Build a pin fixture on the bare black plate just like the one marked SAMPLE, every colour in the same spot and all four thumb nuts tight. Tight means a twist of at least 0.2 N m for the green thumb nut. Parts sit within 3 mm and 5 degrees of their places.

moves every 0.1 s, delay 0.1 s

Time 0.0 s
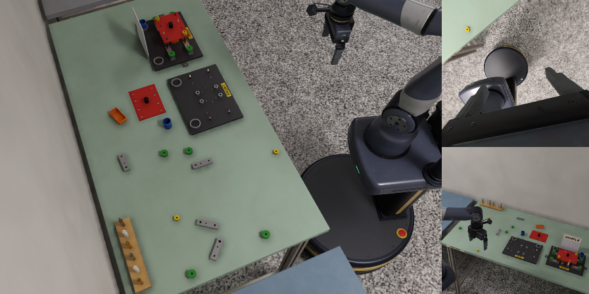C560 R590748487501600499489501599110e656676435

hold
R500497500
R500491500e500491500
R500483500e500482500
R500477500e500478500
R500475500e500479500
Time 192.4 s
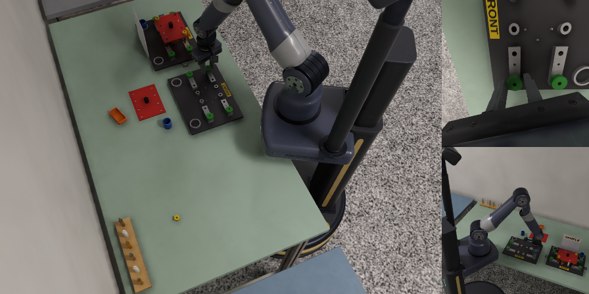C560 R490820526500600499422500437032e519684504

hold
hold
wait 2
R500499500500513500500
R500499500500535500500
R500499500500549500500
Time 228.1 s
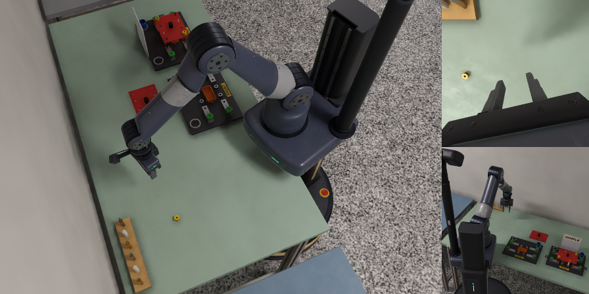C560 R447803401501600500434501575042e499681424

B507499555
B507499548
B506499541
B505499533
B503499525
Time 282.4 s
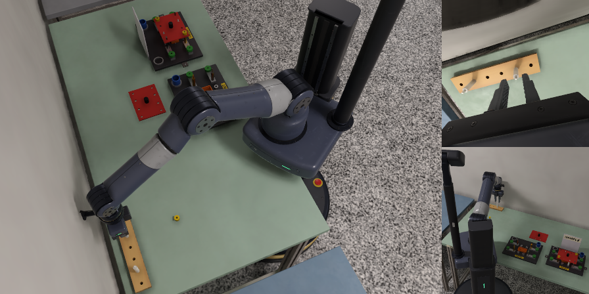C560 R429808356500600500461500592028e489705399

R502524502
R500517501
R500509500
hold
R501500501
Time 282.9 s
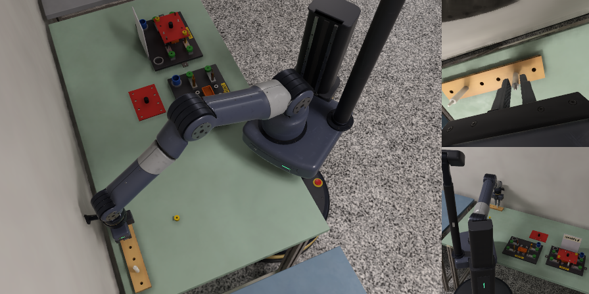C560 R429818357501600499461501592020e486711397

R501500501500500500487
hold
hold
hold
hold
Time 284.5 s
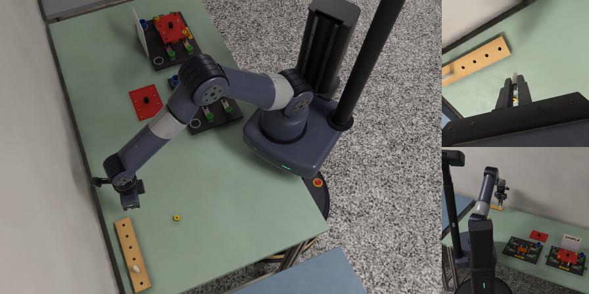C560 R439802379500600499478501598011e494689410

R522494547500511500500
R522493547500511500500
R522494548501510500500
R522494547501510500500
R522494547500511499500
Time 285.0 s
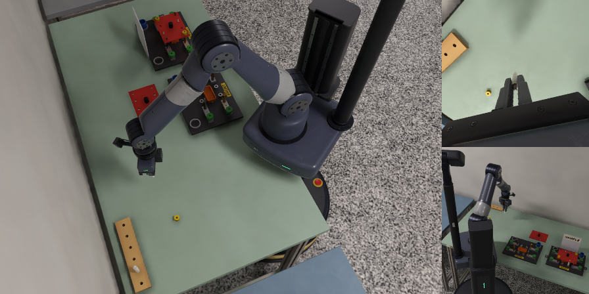C560 R450799405500600499498501600011e501677424

R522494548500511499500
R522494548501511500500
R522494547501511500500
R522494547501511500500
R522494547501511500500
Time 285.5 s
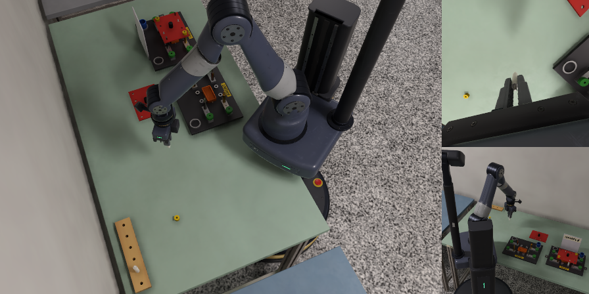C560 R461796431500600499519501598011e510669437

R521494547500511500500
R522494548500510500500
R522494548501510499500
R521494547501511499500
R521494547501511500500
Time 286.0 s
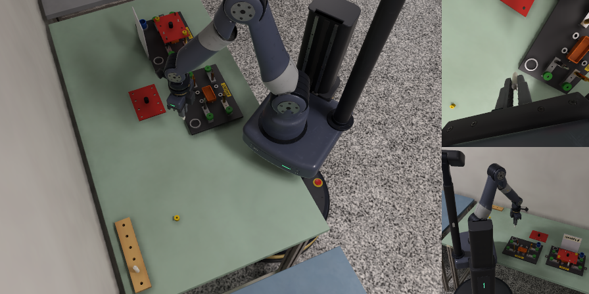C560 R474792460500600499541501591011e521663452

R521494547501511500500
R521496547501511500500
R520500544501510499500
R517511536501508499500
R512523527501506499500
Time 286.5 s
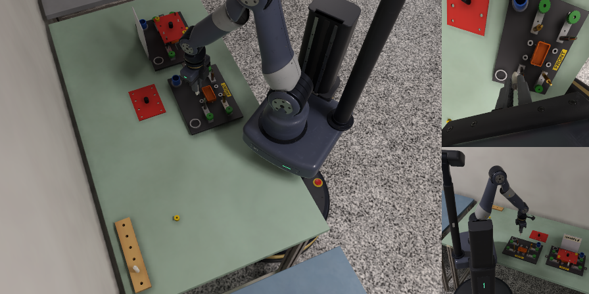C560 R484793484500600499558501582011e525663462

R506529516501503500500
R501531507
R500530501
R500526500
R500515499
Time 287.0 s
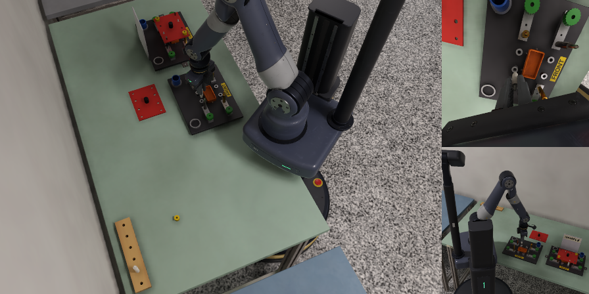C560 R486809489500600500560500580011e513671472

hold
hold
hold
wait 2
R499500500
R499500499
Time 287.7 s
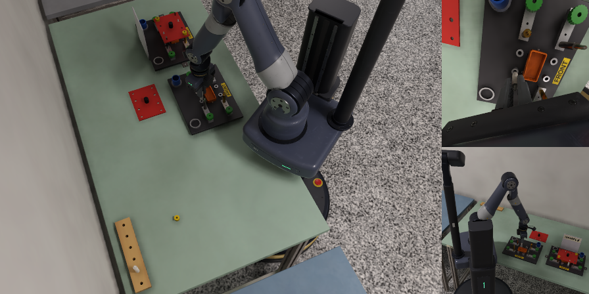C560 R486810489500600500560500580011e512672472

R499500499
hold
hold
hold
R501501500
R501503500
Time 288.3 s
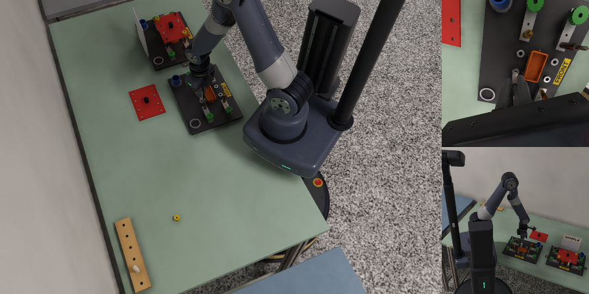C560 R485810489500600500560500580011e512672472

R501505500
R500507499
R500505499500500499500
hold
hold
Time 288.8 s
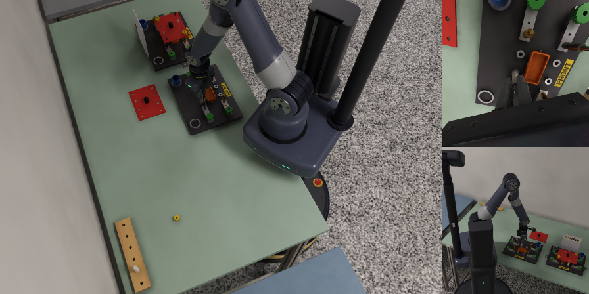C560 R485813489500600500560500580011e510674474

hold
R500501500
R500504500
R501505499
R501504499
hold
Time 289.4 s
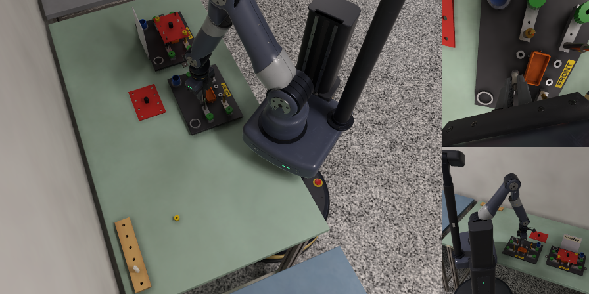C560 R485814489500600500560500580011e509675474

R500500500500500500511
hold
hold
hold
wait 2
R500484499
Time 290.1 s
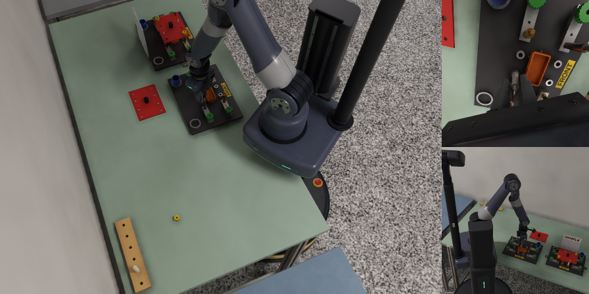C560 R485815489500600500560500580022e508675475

R500468497
R497465484500498500500
R491471469500495500500
R487483457500492500500
R485494451500490500500
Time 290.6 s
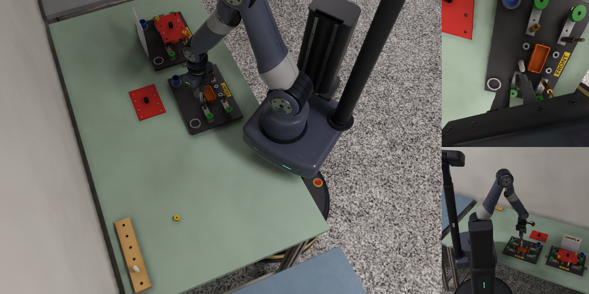C560 R483800480500600501556499583022e518666461

R484500448499490500500
R484502449499490500500
R484502448499490500500
R485502448499491500500
R485502448499491500500
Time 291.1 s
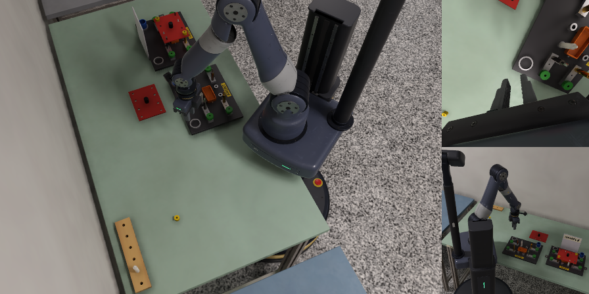C560 R476800454500600501541499591022e515666450

R484502448499490501503
R483502448499490501500
R484502450499490500500
R484502449499490500500
R484502449499490500500
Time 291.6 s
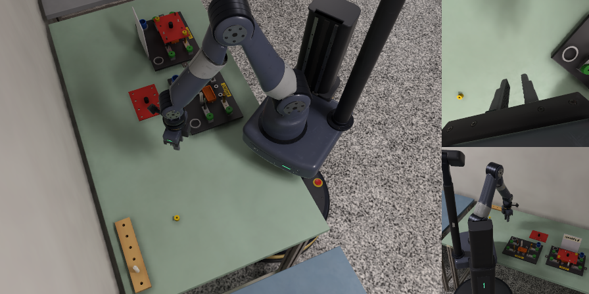C560 R468801426500600501524499597025e510669435

R484501448499490500500
R484501448499491500500
R484501449500491500500
R484502450500490500500
R484501449499490501500
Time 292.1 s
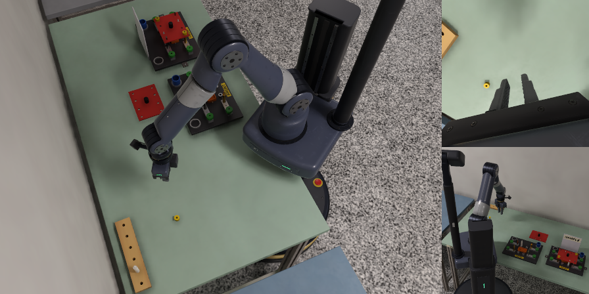C560 R459802395500600501504499600025e505676417

R485501449499490501500
R485501450499491500500
R484501450499491500503
R484501451499490500500
R485501450500490500500
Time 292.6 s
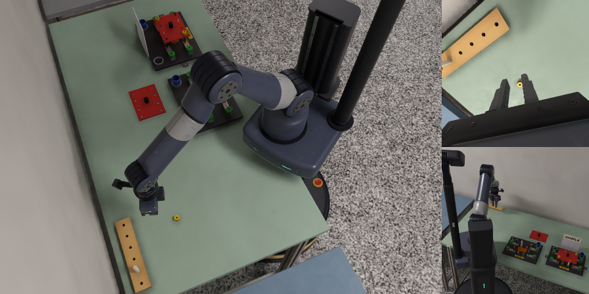C560 R451803367500600500485500599028e500687403

R485501449500491500500
R485500450499491501500
R485501452499490501500
R486503454499491500500
R489509462499493500500
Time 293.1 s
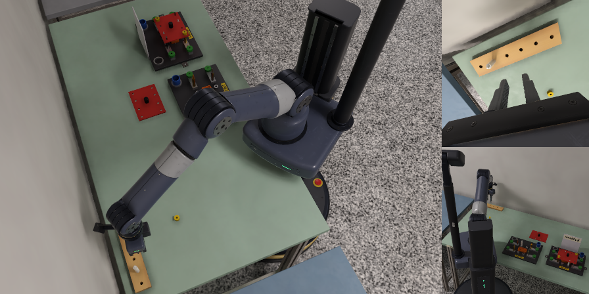C560 R443804339500600501467499594028e496705389

R492512472499495501500
R495508486500497501500
R498502497
R500499501499500500500
hold
